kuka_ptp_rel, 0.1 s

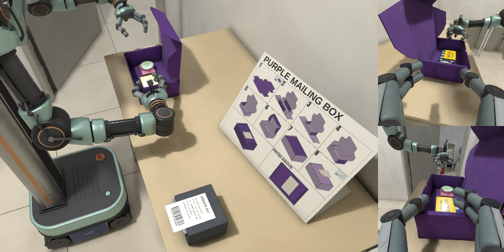R joints 2 15 80 99 -90 -16, 428 -107 896, 3 99 -11, 99 -1 15, 45, tips 0 -31 145, 12 31 146, -12 31 146. L joints 2 29 85 102 -83 0, 462 198 917, 15 -95 -28, -99 -16 0, 68, tips 0 44 146, 12 -41 147, -12 -42 147. Torso joints 751. Base. Camera 284 -950 1623, 22 61 -76, 94 -35 -1

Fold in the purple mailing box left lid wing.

R: PTP_REL {A1 -0.04, A2 -0.32, A3 -0.28, A4 -0.34, A5 0.22, A6 -0.45}
R: GRIP(44.8)
R: SET_thumb({thumb_x 0.0, thumb_y -2.9, thumb_z 0.3})
R: SET_index({index_x 0.0, index_y 1.5, index_z 0.6})
L: PTP_REL {A1 4.09, A2 -0.90, A3 -3.73, A4 -1.96, A5 -1.85, A6 0.47}
L: GRIP(63.3)
L: SET_thumb({thumb_x 0.0, thumb_y 4.1, thumb_z 0.0})
L: SET_index({index_x 0.0, index_y -3.9, index_z 0.0})
L: SET_middle({middle_x 0.0, middle_y -3.8, middle_z 0.0})
